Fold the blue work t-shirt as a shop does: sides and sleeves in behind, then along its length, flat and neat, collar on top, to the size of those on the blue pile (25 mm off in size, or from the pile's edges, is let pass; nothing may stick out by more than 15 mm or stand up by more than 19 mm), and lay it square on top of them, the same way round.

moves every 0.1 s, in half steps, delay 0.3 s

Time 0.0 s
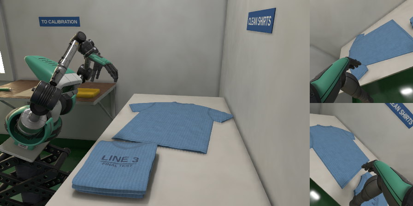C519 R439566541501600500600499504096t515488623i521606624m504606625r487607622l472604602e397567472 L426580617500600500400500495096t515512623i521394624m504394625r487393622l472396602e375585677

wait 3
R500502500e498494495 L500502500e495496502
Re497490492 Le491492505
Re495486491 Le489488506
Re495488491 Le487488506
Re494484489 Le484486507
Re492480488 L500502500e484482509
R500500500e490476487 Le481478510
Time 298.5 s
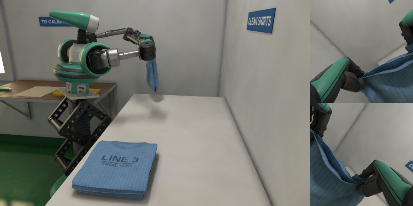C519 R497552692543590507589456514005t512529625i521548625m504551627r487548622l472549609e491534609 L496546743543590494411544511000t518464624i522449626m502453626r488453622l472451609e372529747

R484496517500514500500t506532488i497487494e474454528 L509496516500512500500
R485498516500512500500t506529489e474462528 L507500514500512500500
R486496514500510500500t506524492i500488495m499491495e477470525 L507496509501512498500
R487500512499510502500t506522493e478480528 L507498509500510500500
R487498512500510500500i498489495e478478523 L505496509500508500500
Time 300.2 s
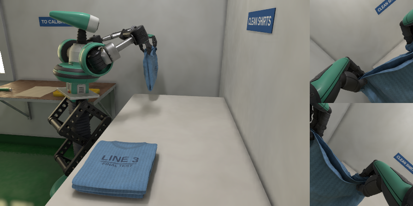C519 R490552699543590498590457496005t512530625i522550625m502551627r487547622l472549609e479517622 L500545749541590486415544529000t518464624i522449626m502453626r488453622l472451609e383536745

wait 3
B500500498
B499497492
B496494482
B494490470
L501496492502500501500 B492486458
L501496492 B490483448
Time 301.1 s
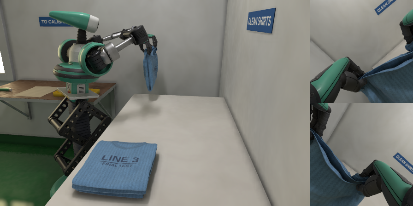C519 R492552696543590497590456494005t512530625i522550625m502551627r487547622l472549609e479517618 L503546746541590484416544531000t518464624i522449626m502453626r488453622l472451609e386536743

B488480440
B486478433
B485476427
B484476422
B484475419
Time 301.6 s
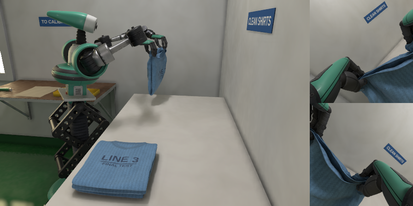C519 R504552661542590489587457476005t512530625i522549625m502551627r487547622l472549609e476517589 L524545709537590477423544547000t518464624i522449626m502453626r488453622l472451609e408536729

B483474417
B484474418
B484475421
B485476425
B486477430
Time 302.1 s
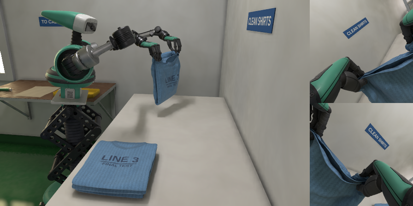C519 R508552608537590477576457452005t512530625i522549625m502551627r487548622l472549609e461517547 L541545647529590468440543567000t518464624i522449626m502454626r488453622l472451609e437536701

B488480438
B489483446
R500498504500502500500 B491486455
B494488466
B496492477
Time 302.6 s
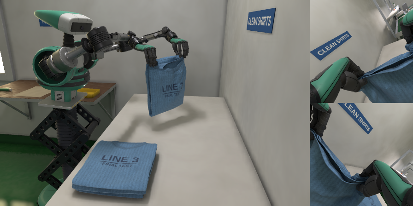C519 R500552564530590469563457435005t512531625i522549625m502551627r487548622l472549609e439517516 L541545594520590462458543580000t519464624i522449626m502454626r488453622l472451609e453536672

B498496489
Rm502492496
hold
hold
hold
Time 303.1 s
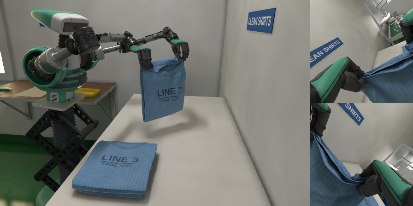C519 R495551551528590467557457430005t512531625i522549625m503551627r487548622l472549609e431517509 L538545578518590460464543583000t519464624i522449626m502454626r488453622l472451609e456536662

hold
hold
hold
hold
hold
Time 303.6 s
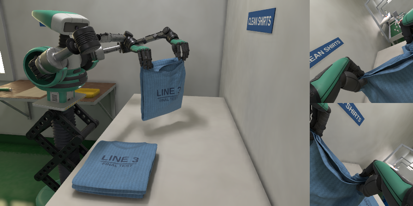C519 R495551552528590467557457430005t512531625i522549625m504551627r487548622l472549609e431517509 L538545579518590460464543582000t519464624i522449626m502454626r488453622l472451609e456536662

hold
hold
hold
hold
hold
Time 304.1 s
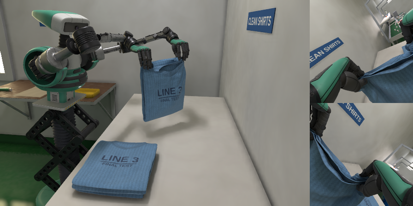C519 R495551552528590467557457430005t512531625i522549625m504551627r487548622l472549609e431517509 L538545579518590460464543582000t519464624i522449626m502454626r488453622l472451609e456536662

hold
hold
B501499496
B502496488
B504492476
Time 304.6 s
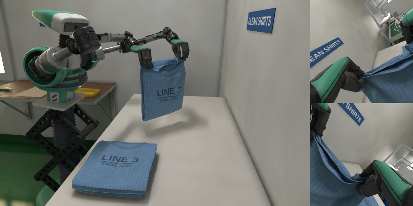C519 R495551552528590467557457430005t512531625i522549625m504551627r487548622l472549609e431517509 L538545579518590460464543582000t519464624i522449626m502454626r488453622l472451609e456536662

B507488464
B509484453
B510481443
B511479435
B512477429
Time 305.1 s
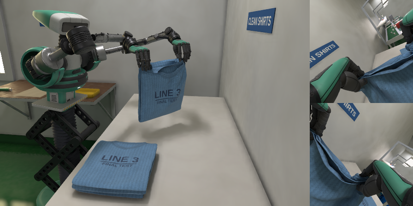C519 R493551535524590464550456425005t512531625i522549625m504551627r487548622l472549609e425517498 L539545558514590458472544586000t519464624i522449626m502454625r488453622l472451609e465536648

B513474424
B513473420
B513473418
B513473418
B513473421
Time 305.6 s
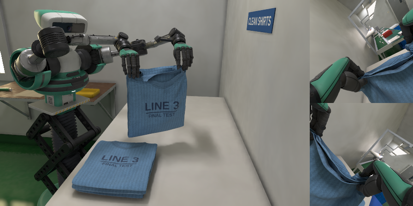C519 R479551491514590459529457415004t512531625i522549625m504551627r487548622l472549609e403517473 L529545501502590456495544590000t519464624i522449626m503454625r488453622l472451609e481536608

B513475425
B512477430
B511479437
B509482446
B508486456
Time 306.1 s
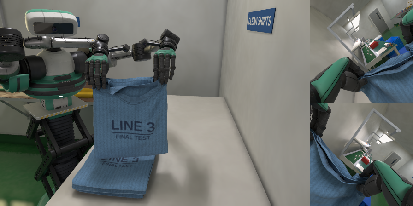C519 R451552449502590457504457410004t512531625i522549625m504551627r487548622l472549609e374517453 L502545445490590458521543588000t519464624i522449626m503454625r488453622l472451609e486536561

B506489467
B504493479
B502497491
hold
hold
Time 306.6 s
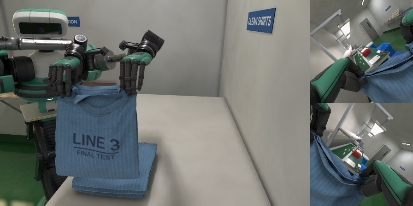C519 R432552431496590457491457410004t512531625i522549625m504551627r487548622l472549609e356517446 L481545419484590460533543584000t519464624i522448626m503454625r488453622l472451609e483536537

hold
hold
hold
hold
hold
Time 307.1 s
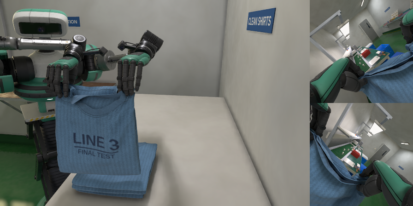C519 R432551431496590457490457410004t512531625i522549625m504551627r487548622l472549609e356517446 L481545419484590460533544584000t519464624i522448626m503454625r488453622l472451609e483536536

hold
hold
hold
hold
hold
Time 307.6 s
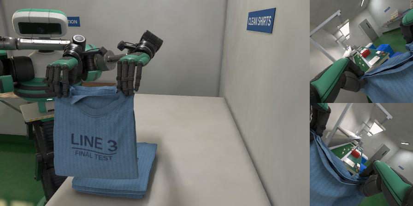C519 R432551431496590457490457410004t512531625i522549625m504551627r487548622l472549609e356517446 L481545419484590460533544584000t519464624i522448626m503454625r488453622l472451609e483536536

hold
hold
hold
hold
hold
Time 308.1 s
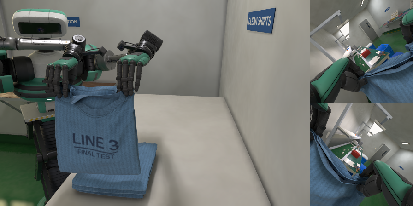C519 R432551431496590457490457410004t512531625i522549625m504551627r487548622l472549609e356517446 L481545419484590460533543584000t519464624i522448626m503454625r488453622l472451609e483536536

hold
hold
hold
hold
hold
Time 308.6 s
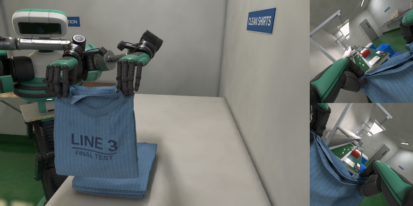C519 R432551431496590457490457410004t512531625i522549625m504551627r487548622l472549609e356517446 L481545419484590460533543584000t519464624i522448626m503454625r488453622l472451609e483536536

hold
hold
R503500497 L501498496
R505500493e502492505 L506500491
R506500490e503486510 L507500488500502500500
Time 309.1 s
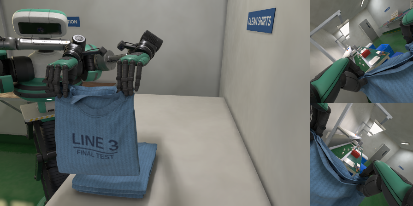C519 R432551431496590457490457410004t512531625i522549625m504551627r487548622l472549609e356517446 L481545419484590460533543584000t519464624i522448626m503454625r488453622l472451609e483536536

R507500488500502500500t505524493i498488495m501491496e504486510 L508500486
R509504488t505522494i498489496e507490509 L509502484
R510504487500502500500e507490509 L509502482500502500500
R510506487t505522493e507492509 L510506480
R510506485t505524492i499489495m501491495e508494507 L510508480
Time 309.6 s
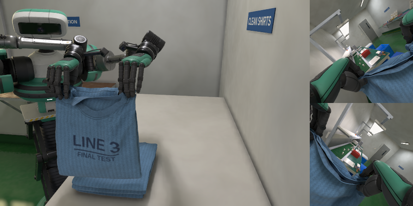C519 R434552428495590457490457410004t511531625i521549625m504551627r487548622l472549609e357514448 L483546416483590460534543583000t519464624i522448626m503454625r488453622l472451609e480536531

R510508487500502500500t506528490i499487494e509498506 L509508482
R509510488t507531488i499485493m501489494 L510508487500502500500
R508512490t507530489i499487494m500490494 L509512488
R508512490t506523493i500491496m500492496 L507510488
R506514491 L506512490
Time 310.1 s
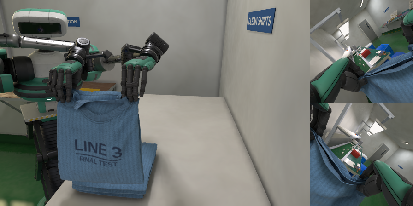C519 R436554424494590457488457410004t511530625i520547624m504551627r487548622l472549609e359513450 L486548411483590461535543583000t519464624i522448626m503454625r488453622l472451609e475537524

R505514493 L504514491
R504514495 L505514493
R503514497 L502514494501502498500
R503512499 L503512497
R501510498 L501508498
